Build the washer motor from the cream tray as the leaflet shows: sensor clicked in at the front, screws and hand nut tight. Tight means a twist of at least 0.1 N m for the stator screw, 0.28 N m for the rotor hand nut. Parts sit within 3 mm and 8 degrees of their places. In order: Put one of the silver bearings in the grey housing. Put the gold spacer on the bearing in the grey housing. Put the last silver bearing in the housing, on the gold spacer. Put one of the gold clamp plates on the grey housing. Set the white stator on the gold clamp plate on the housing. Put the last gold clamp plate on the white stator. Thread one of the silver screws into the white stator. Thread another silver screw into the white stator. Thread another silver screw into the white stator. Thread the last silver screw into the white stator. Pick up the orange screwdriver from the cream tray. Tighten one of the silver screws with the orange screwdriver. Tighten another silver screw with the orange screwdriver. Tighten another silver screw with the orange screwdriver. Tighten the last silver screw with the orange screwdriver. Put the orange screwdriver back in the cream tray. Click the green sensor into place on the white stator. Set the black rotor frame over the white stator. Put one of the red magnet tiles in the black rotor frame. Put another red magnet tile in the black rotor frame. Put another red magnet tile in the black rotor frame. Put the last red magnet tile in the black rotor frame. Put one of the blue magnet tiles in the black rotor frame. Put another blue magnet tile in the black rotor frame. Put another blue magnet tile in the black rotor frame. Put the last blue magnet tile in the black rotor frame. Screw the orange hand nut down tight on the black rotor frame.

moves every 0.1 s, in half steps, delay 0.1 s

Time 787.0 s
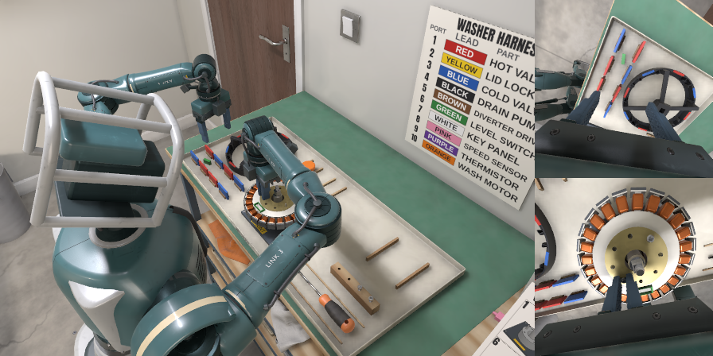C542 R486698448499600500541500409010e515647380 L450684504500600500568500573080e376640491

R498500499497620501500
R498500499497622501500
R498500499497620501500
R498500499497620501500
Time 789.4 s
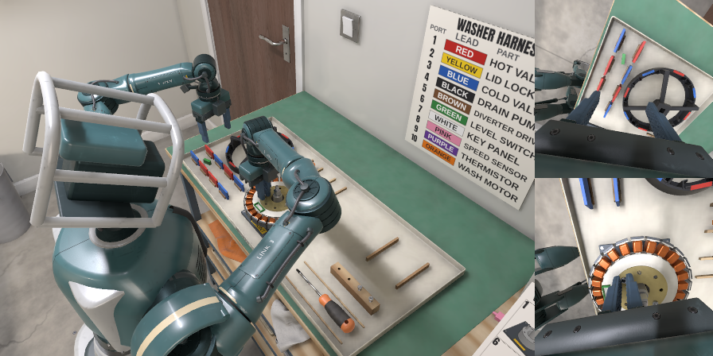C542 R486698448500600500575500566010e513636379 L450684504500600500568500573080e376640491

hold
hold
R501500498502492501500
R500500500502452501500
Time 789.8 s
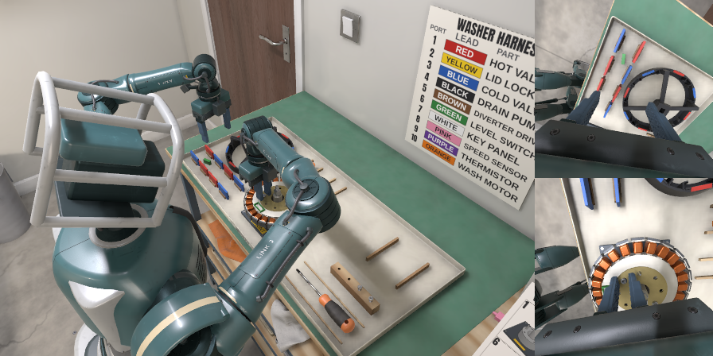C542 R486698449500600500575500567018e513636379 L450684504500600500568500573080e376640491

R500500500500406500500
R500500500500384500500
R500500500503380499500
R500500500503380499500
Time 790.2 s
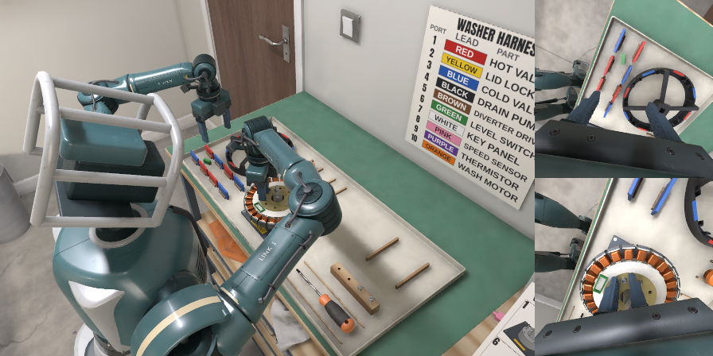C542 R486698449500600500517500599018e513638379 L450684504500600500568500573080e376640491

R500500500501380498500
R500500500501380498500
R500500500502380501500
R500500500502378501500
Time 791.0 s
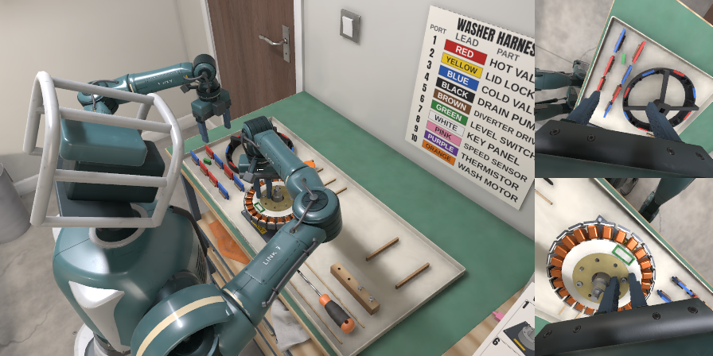C542 R486698449500600500400500497018e515643379 L450684504500600500568500573080e376640491

R500500500502380501500
R500500500503380499500
R500500500503380499500
R500500500503380499500
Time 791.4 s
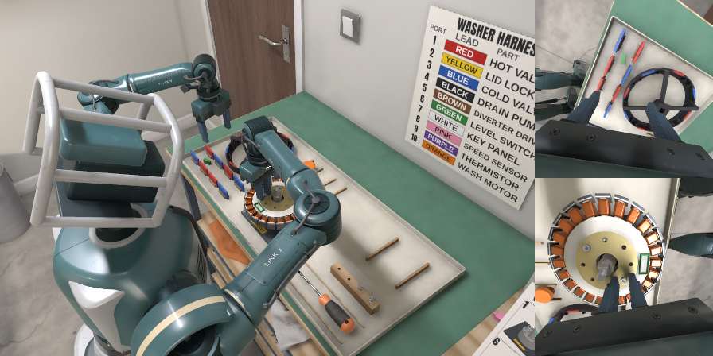C542 R486698449500600500439500421018e515645380 L450684504500600500568500573080e376640491

R500500500500380500500
R500500500500378500500
R500500500503378499500
R500500500503380499500
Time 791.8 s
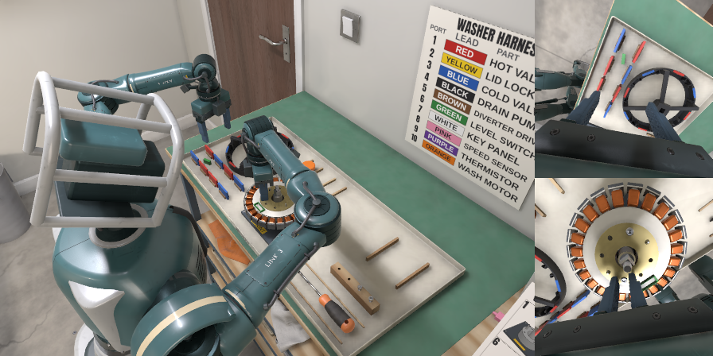C542 R486698449500600500523500403018e515646380 L450684504500600500568500573080e376640491

R500500500501380498500
R500500500500380500500
R500500500502378501500
R500500500502378501500
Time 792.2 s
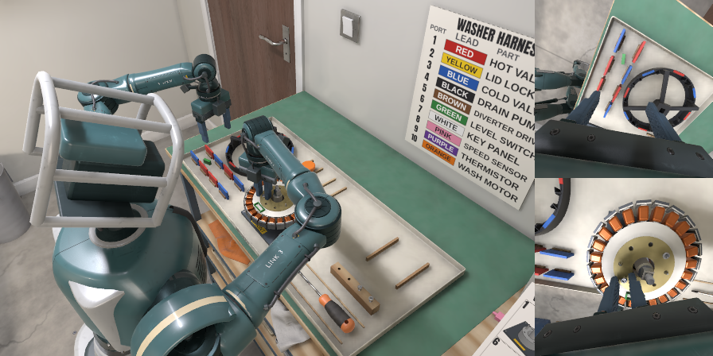C542 R486697449500600500590500456018e515647380 L450684504500600500568500573080e376640491

R500500500501388498500
R500500500501430498500
R500500500500474500500
hold
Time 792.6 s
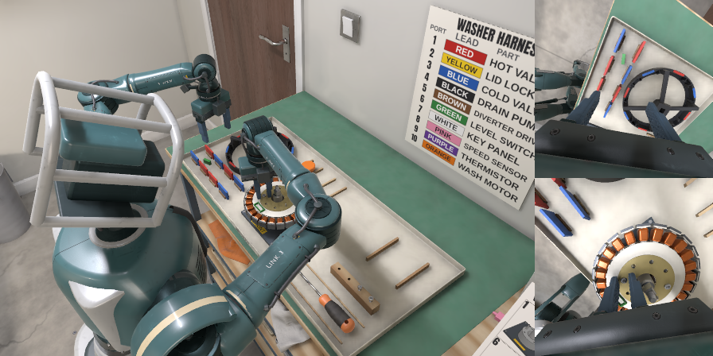C542 R486698449500600500598500519018e515648380 L450684504500600500568500573080e376640491

R500500500500500500500
R498500499500500500482
hold
hold
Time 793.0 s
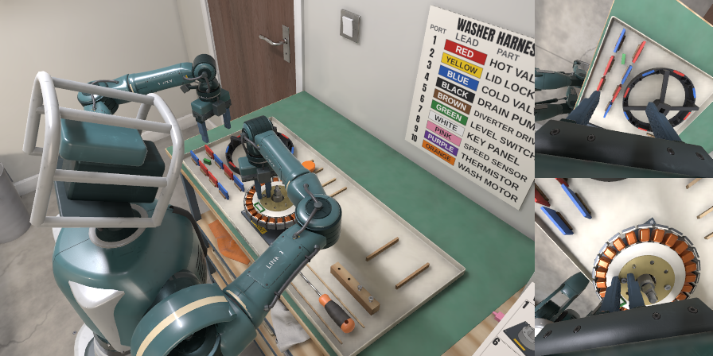C542 R486698449500600500598500520011e515648380 L450684504500600500568500573080e376640491

hold
R500498500500508500500
R500498500500550500500
R500500500500594500500
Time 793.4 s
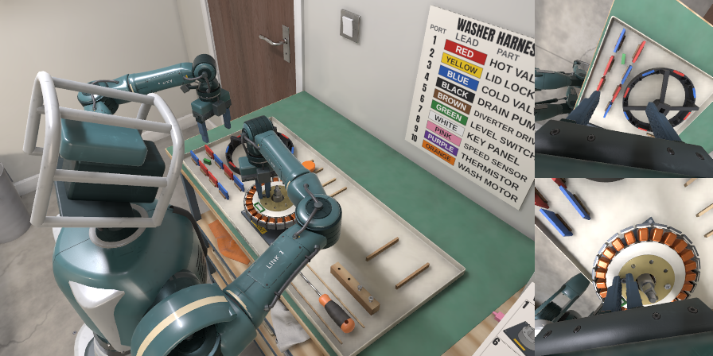C542 R486698449500600500599500513010e515648380 L450684504500600500568500573080e376640491

R501500498500614500500
R501500498497620501500
R501500498497622501500
R499500497497620501500
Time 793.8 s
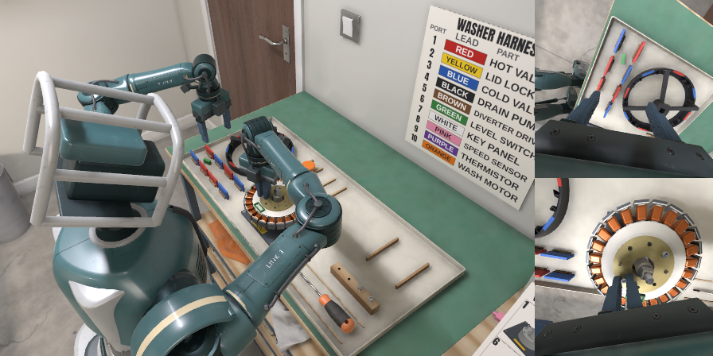C542 R486698449500600500576500435010e515647380 L450684504500600500568500573080e376640491

R499500497500620500500
R499500497497620501500
R500500496497620501500
R497500497497620501500
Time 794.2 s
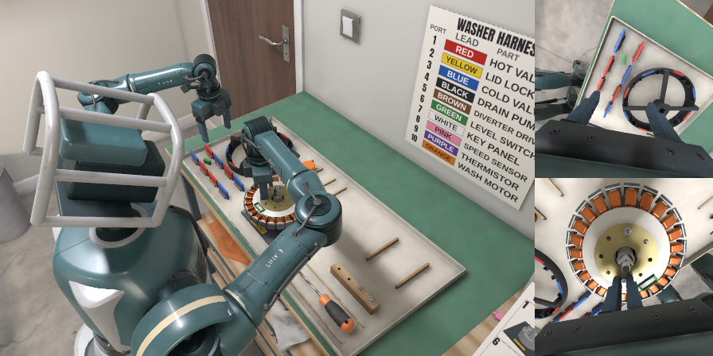C542 R486698448500600501499501400010e515646379 L450684504500600500568500573080e376640491

R497500497497622501500
R497500497497620501500
R497500497497622501500
R497500497497620501500
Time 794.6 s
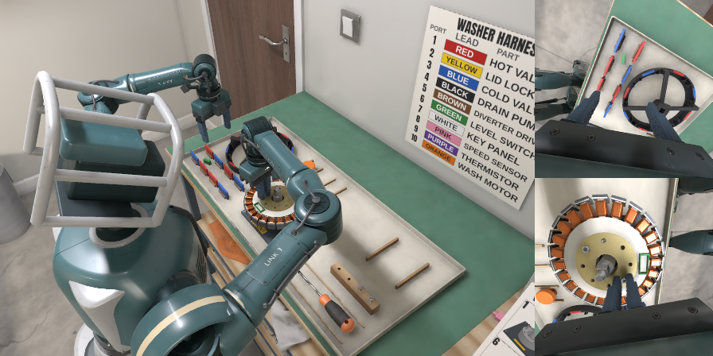C542 R486698448501600501421501438010e515645379 L450684504500600500568500573080e376640491

R497500497497620501500
R496500498497620501500
R496500498499620502500
R496500498499620502500
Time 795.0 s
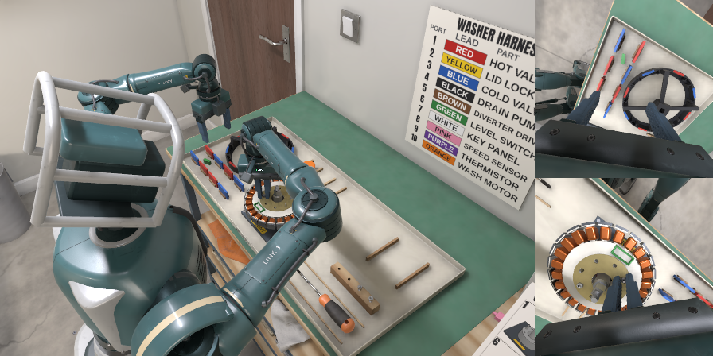C542 R486698448501600500402501522010e515643379 L450684504500600500568500573080e376640491

R496500498498620504500
R496500498498620504500
R496500500497620501500
R497500501497620501500
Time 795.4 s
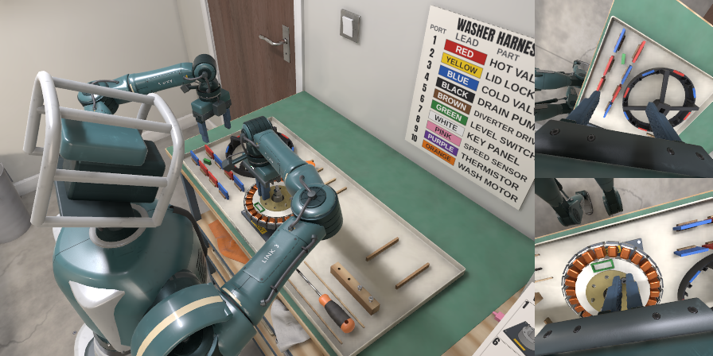C542 R486698448501600500455500589010e514641379 L450684504500600500568500573080e376640491

R497500501499622502500
R497500501499622502500
R497500501499622502500
R500500500499614502500
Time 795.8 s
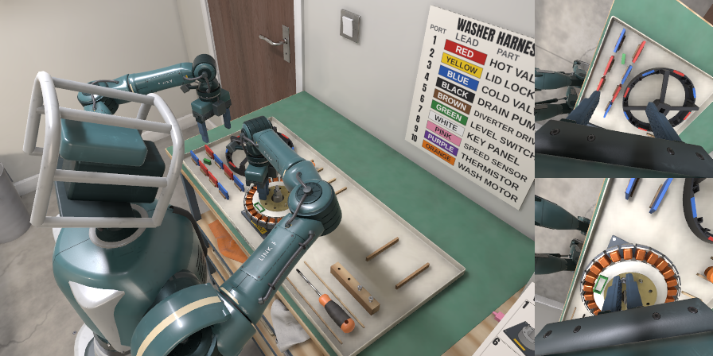C542 R486698448500600500541500591010e513638379 L450684504500600500568500573080e376640491

R500500500499572502500
hold
R499500502499506502500
hold
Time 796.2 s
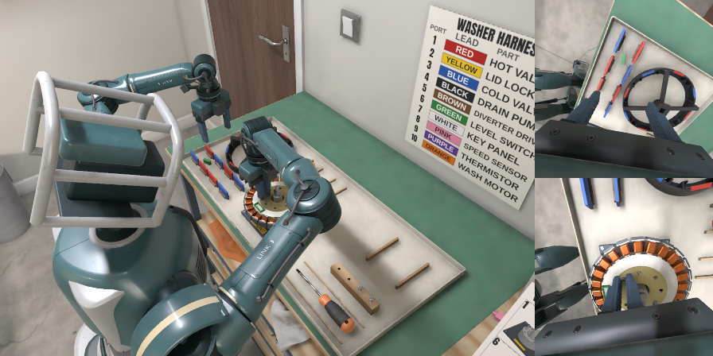C542 R486698448500600500575500566010e513636379 L450684504500600500568500573080e376640491

hold
R500500500500498500511
hold
hold
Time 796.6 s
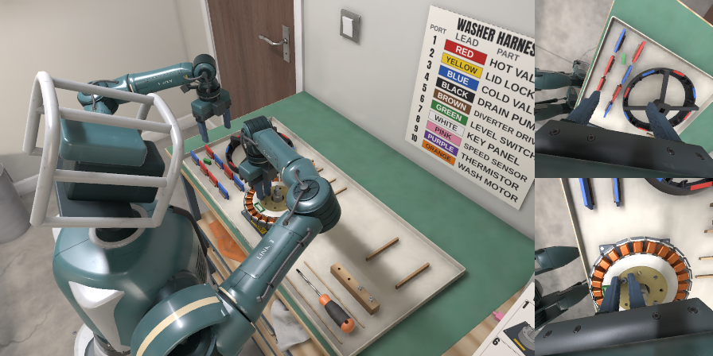C542 R486698449500600500575500566020e513636379 L450684504500600500568500573080e376640491

R500500500
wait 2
R500480500
R501458498
R509436489502488501500
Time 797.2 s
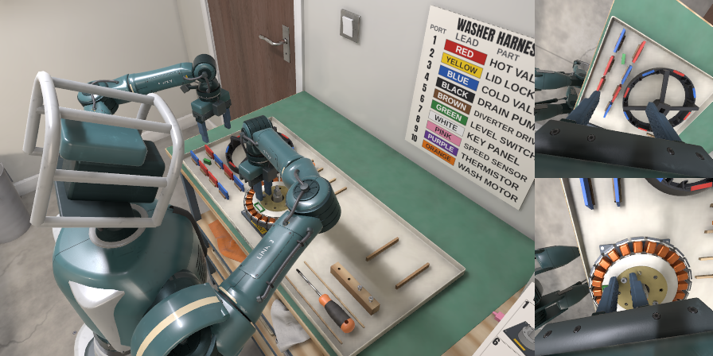C542 R486696449500600500575500566021e513636379 L450684504500600500568500573080e376640491

R522428473502470501503
R545448445500440500500
R564482421500412500500
R577500406500396500500
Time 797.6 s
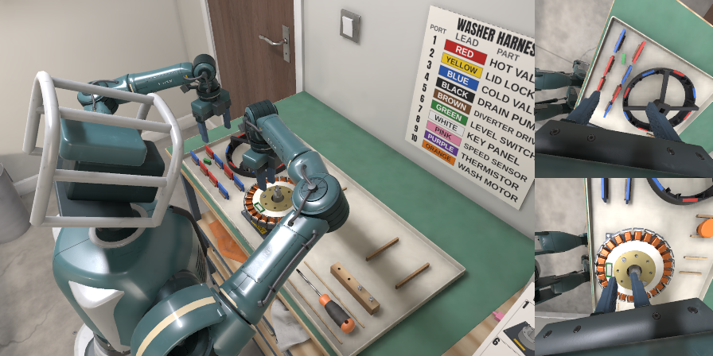C542 R490683442500600500558500581024e517630372 L450684504500600500568500573080e376640491

R578502403501392498500
R577500405501392498500
R577500405500392500500
R578502403500392500500
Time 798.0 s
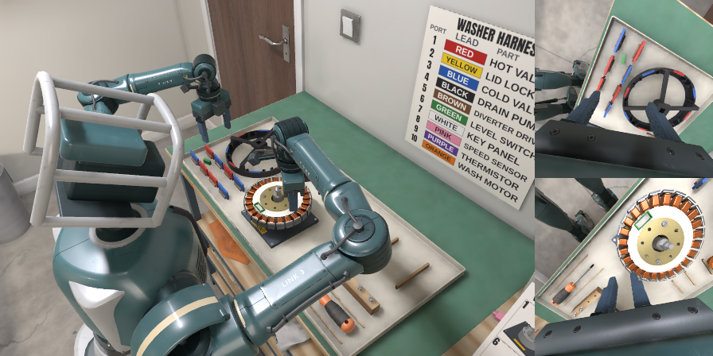C542 R507683422500600501485499599024e532633352 L450684504500600500568500573080e376640491

R578502403501392498500
R577502405501392498500
R577500405500392500500
R577502406500394500500
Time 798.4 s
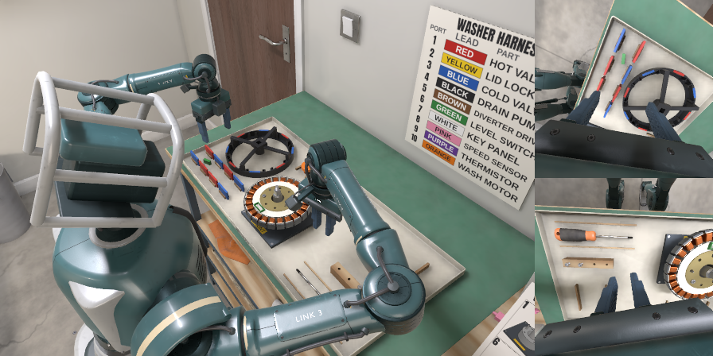C542 R523683402500600501419499559024e539639329 L450684504500600500568500573080e376640491

R572506413501400498500
R555534432501422498500
R536562457500448500500
R518578477498472499500
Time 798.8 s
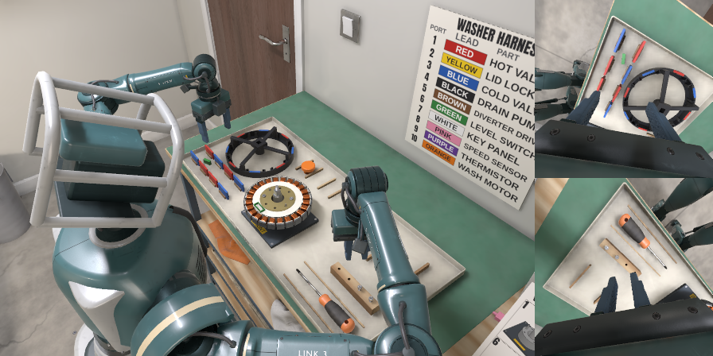C542 R538686384500600501400500493024e539646310 L450684504500600500568500573080e376640491

R505576493
R500558500e500514496
R500538500e500508496
R500516500
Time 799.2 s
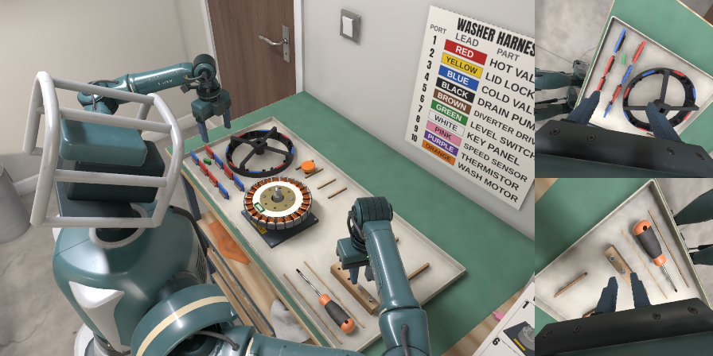C542 R540702381499600500402500481024e539652306 L450684504500600500568500573080e376640491

hold
hold
R499514502
R501528503
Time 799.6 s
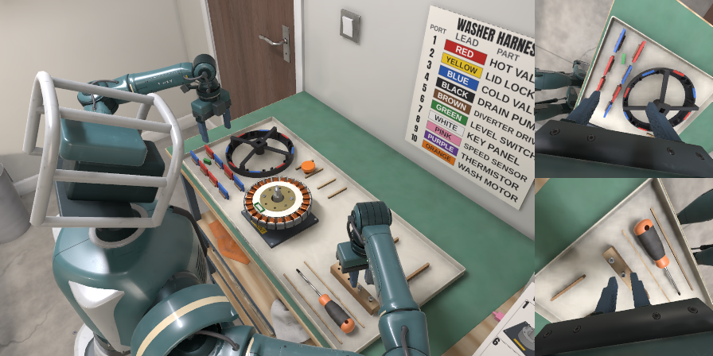C542 R540704381500600500402500481024e539653306 L450684504500600500568500573080e376640491

R502530501
R500522500
R500512500
hold
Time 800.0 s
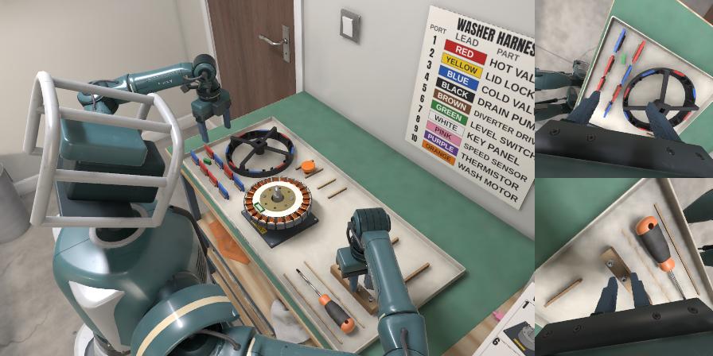C542 R540709381500600500402500481024e539655306 L450684504500600500568500573080e376640491

hold
R500500500500498500476
hold
hold
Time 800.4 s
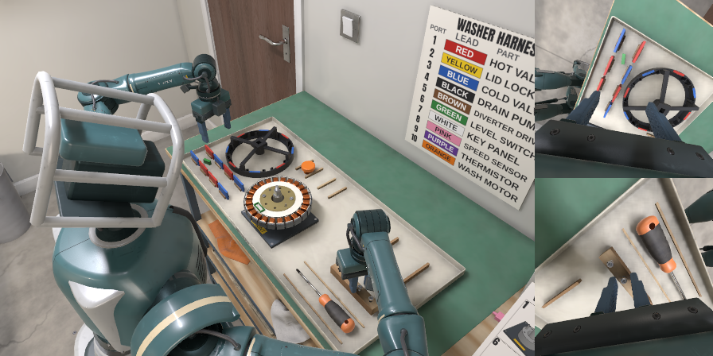C542 R540710381500600500402500480020e539655306 L450684504500600500568500573080e376640491

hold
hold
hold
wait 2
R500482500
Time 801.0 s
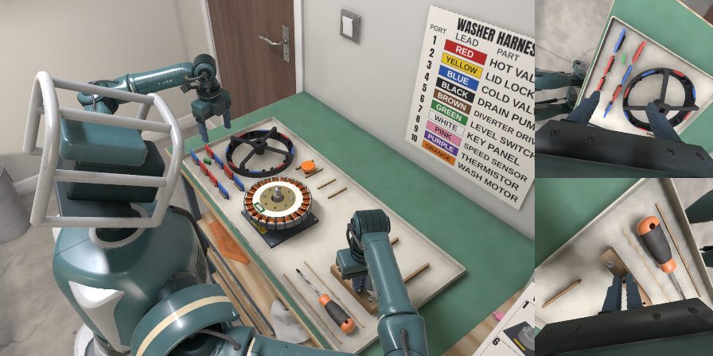C542 R540710381500600500402500480010e539655306 L450684504500600500568500573080e376640491

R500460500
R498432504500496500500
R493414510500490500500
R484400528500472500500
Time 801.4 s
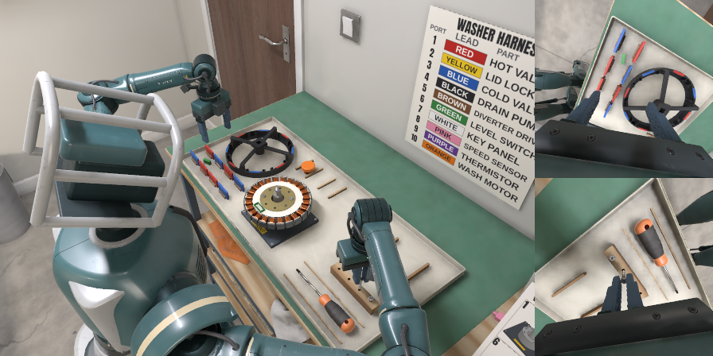C542 R540699382500600500402500478011e539652307 L450684504500600500568500573080e376640491

R474400546500450500500
R461426566500426500500e504460573
R452456582501410498500
R447482590501400498500
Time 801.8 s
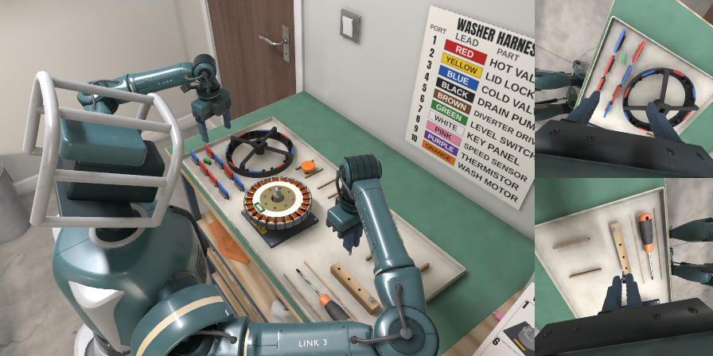C542 R533681393500600500420500440010e540644317 L450684504500600500568500573080e376640491

R448496593500398500500
R448502591500398500500
R446502592503398499500
R446500592503398499500
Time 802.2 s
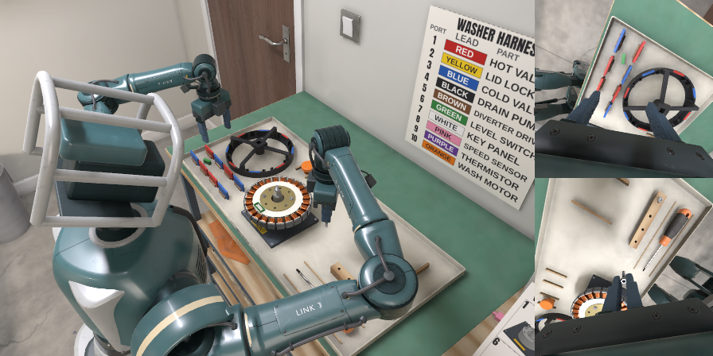C542 R522680412500600499483499401010e538642339 L450684504500600500568500573080e376640491

R448500591502398501500
R448500593502396501500
R448500591503398499500
R447500588503402499500
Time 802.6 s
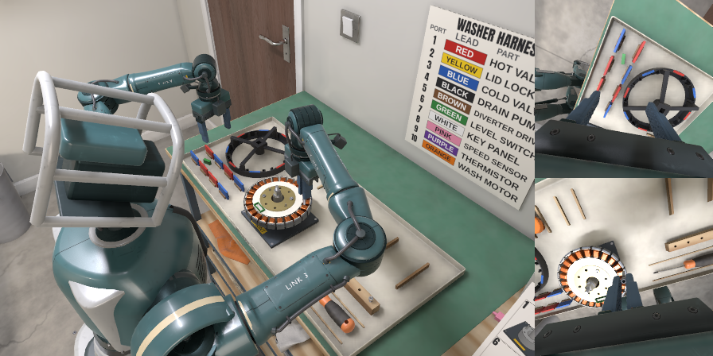C542 R511680432500600499555499416010e530642360 L450684504500600500568500573080e376640491

R451500584503406499500
R460500574503416499500
R464502565503428499500
R473512549503444499500
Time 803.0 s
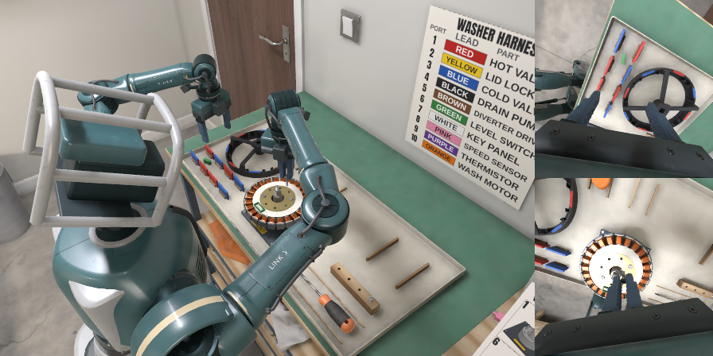C542 R501680449500600499595500467010e517641376 L450684504500600500568500573080e376640491

R481520535503458499500
R491526520500478500500
R497524507500492500500
R499516502
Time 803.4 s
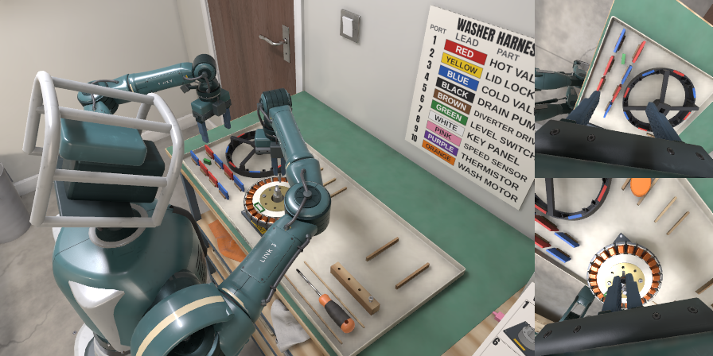C542 R497684456500600500600500492010e510643383 L450684504500600500568500573080e376640491

hold
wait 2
R500502500
R500506500
R499510502
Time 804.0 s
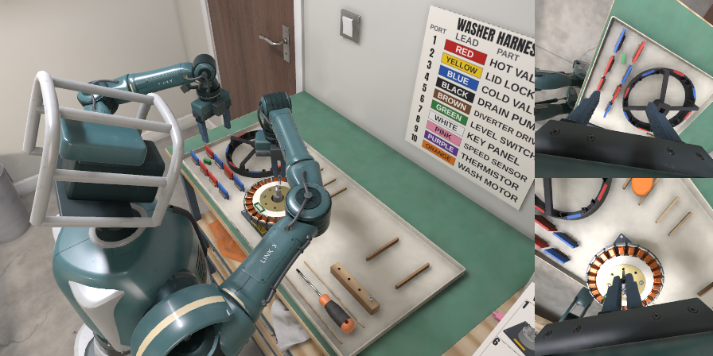C542 R497686456500600500600500493010e510644383 L450684504500600500568500573080e376640491

R499510502
R500510500
R500510500
R500508500
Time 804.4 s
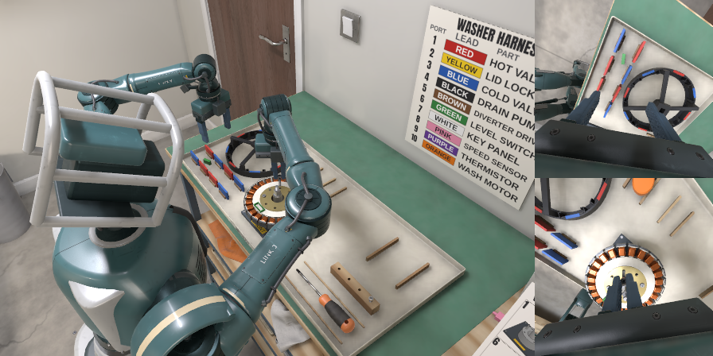C542 R497688456500600500600500493010e510645383 L450684504500600500568500573080e376640491

R498506499
R500504500
R500504500
R500506500
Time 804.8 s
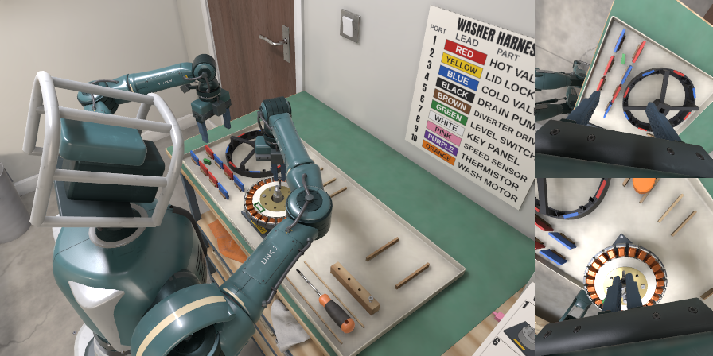C542 R497689456500600500600500493010e511646383 L450684504500600500568500573080e376640491

R500506500
R500506500
R500506500
R500508500
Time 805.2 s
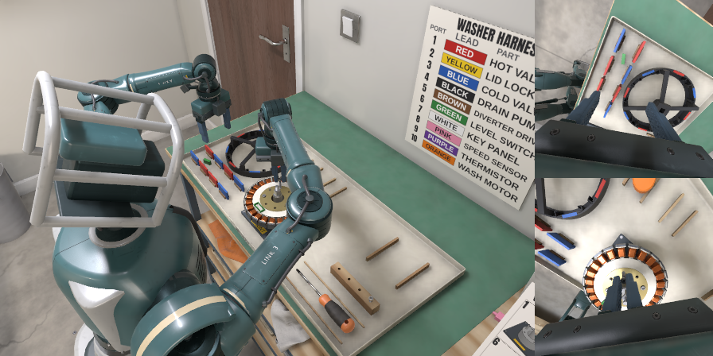C542 R497690456500600500600500493010e511646383 L450684504500600500568500573080e376640491

R500510500
R500512500
R500512500
R500512500
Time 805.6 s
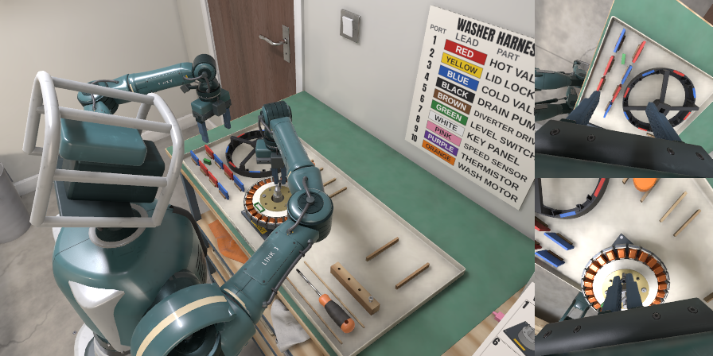C542 R497692456500600500600500493010e511647383 L450684504500600500568500573080e376640491

R500510500
R500510500
R500508500
R500506500
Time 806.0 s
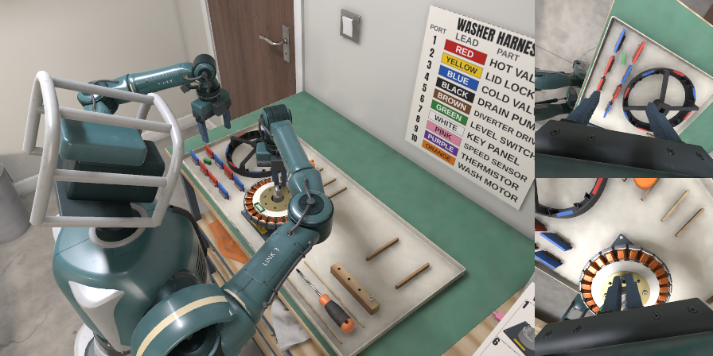C542 R497695456500600500600500493010e511649383 L450684504500600500568500573080e376640491

R500506500
R500506500
R500506500
R500504500
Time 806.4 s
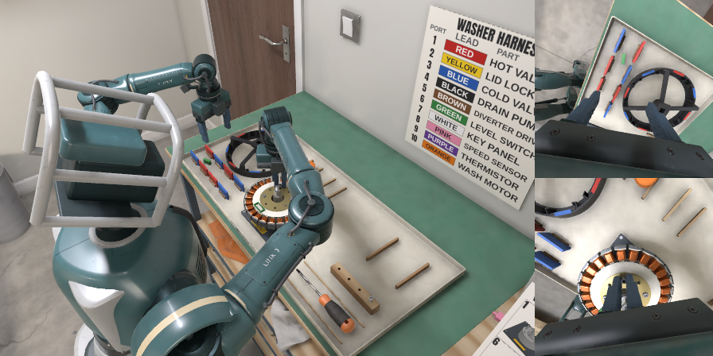C542 R497696456500600500600500493010e512649383 L450684504500600500568500573080e376640491

R500504500
R500506500
R500506500
R500500500
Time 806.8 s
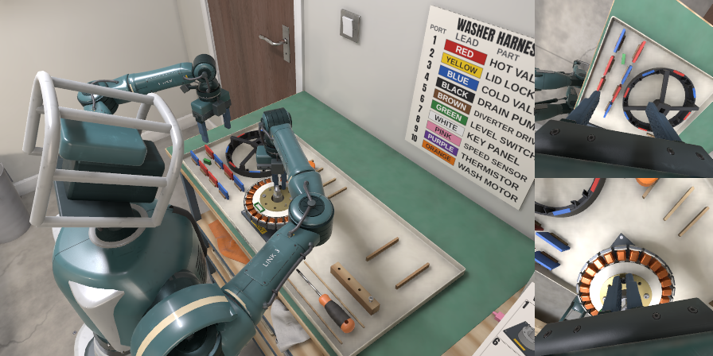C542 R497697456500600500600500493010e512650383 L450684504500600500568500573080e376640491

hold
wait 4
R502500501500548500500
R502500501499596502500
R502500501499618502500
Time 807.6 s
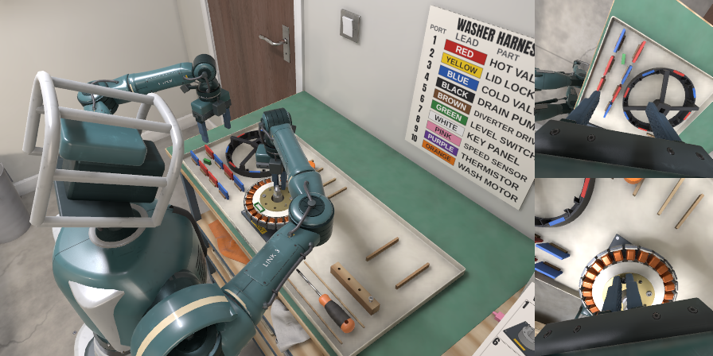C542 R497697456500600500595500470010e512650383 L450684504500600500568500573080e376640491

R503500499498618499500
R503500499498620499500
R503500499498620499500
R503500499498620499500
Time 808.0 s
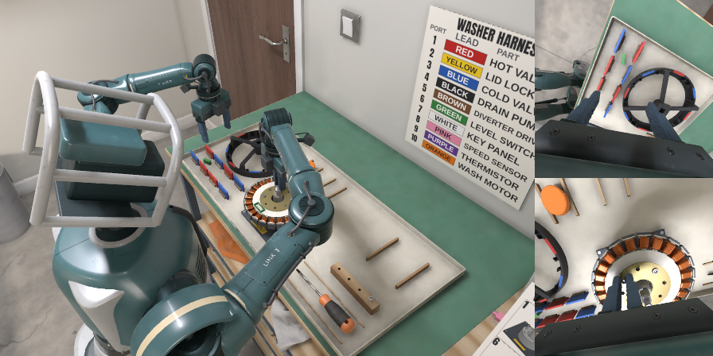C542 R497697456500600500538500408010e512650383 L450684504500600500568500573080e376640491

R503500499497620501500
R503500499497620501500
R503500499498618499500
R501500498498618499500
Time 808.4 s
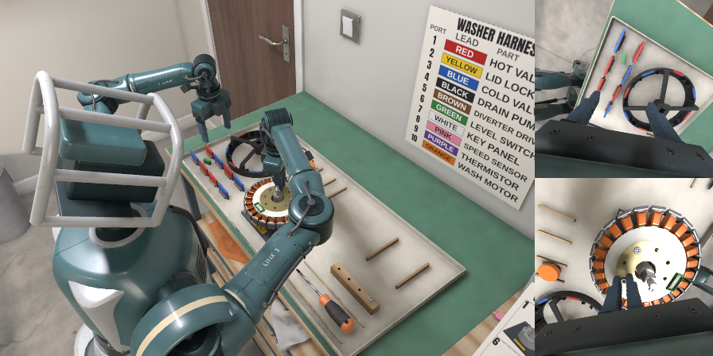C542 R497697456499600500453499412010e512649383 L450684504500600500568500573080e376640491

R501500498498620499500e501504498
R501500498497620501500
R501500498497620501500
R501500498497618501500
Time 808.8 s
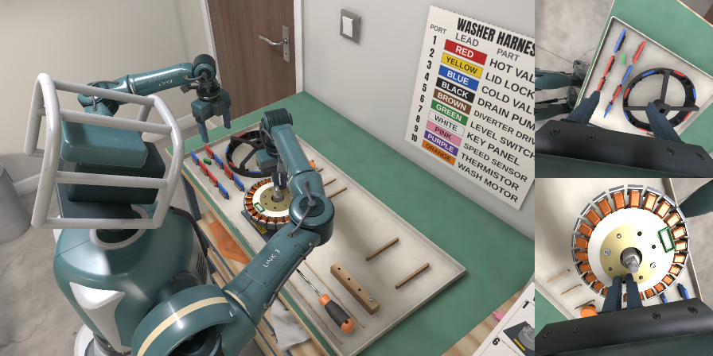C542 R497697456499600500402499479010e512650383 L450684504500600500568500573080e376640491

R501500498497618501500
R501500498497618501500
R499500497498620499500
R499500497498620499500e501506503
